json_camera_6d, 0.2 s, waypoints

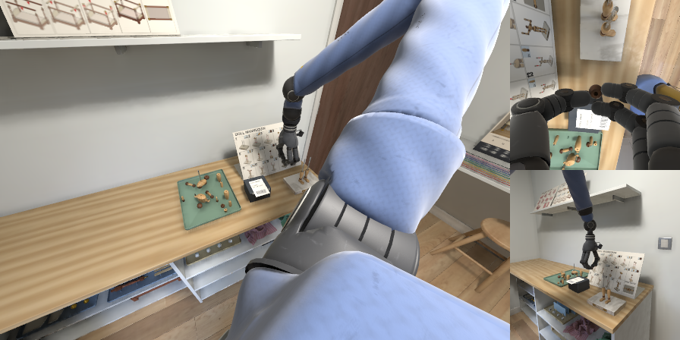R 156 -43 876, 0 77 63, 42 57 -70, 7, tips 0 -18 159, 15 18 161, -15 6 159. Base. Head -56 40. Camera 724, 0 -76 -64
{"arm": {"position": [0.156, -0.043, 0.876], "rotation": [0.908, -0.267, 0.324, 0.420, 0.573, -0.704], "gripper": 0.007, "thumb": [0.000, -0.018, 0.159], "index": [0.015, 0.018, 0.161], "middle": [-0.015, 0.006, 0.159]}, "base": [0.000, 0.000, 0.000], "head": [-0.981, 0.695]}

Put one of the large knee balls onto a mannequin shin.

{"arm": {"position": [0.213, -0.066, 0.881], "rotation": [0.908, -0.271, 0.320, 0.419, 0.572, -0.705], "gripper": 0.000, "thumb": [0.000, -0.014, 0.157], "index": [0.015, 0.013, 0.159], "middle": [-0.015, 0.006, 0.159]}, "base": [0.000, 0.000, 0.000], "head": [-0.978, 0.695]}
